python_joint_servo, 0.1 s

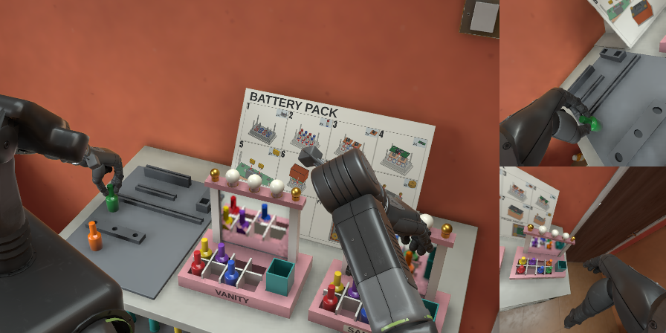R joints 105 63 -74 117 -108 98 -116, 458 -291 343, 0 0 -100, 96 -26 0, 96, tips 15 -12 123, 21 106 124, 4 106 125, -13 107 122, -28 104 102. L joints 95 84 -112 103 63 -36 35, 456 459 74, 0 0 -100, -100 -3 0, 7, tips 15 -33 124, 24 -56 126, 6 -55 125, -10 -40 65, -21 -40 58. Torso joints 266. Camera -201 -626 1039, 59 55 -59, 68 -73 -1
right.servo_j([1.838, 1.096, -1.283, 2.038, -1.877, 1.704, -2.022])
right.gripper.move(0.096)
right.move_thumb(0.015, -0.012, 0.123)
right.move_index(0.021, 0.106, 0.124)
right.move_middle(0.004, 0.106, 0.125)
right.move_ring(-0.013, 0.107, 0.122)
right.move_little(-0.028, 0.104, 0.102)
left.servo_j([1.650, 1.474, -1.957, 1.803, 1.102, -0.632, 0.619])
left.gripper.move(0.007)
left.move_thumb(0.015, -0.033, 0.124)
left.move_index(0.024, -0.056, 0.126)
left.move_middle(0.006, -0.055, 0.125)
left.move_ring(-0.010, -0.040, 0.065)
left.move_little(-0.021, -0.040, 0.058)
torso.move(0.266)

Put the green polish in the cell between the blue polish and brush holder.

left.servo_j([1.676, 1.488, -1.928, 1.833, 1.123, -0.688, 0.605])
left.gripper.move(0.000)
left.move_thumb(0.016, -0.043, 0.122)
left.move_index(0.022, -0.049, 0.124)
left.move_middle(0.006, -0.051, 0.123)
left.move_ring(-0.010, -0.040, 0.062)
left.move_little(-0.020, -0.040, 0.055)
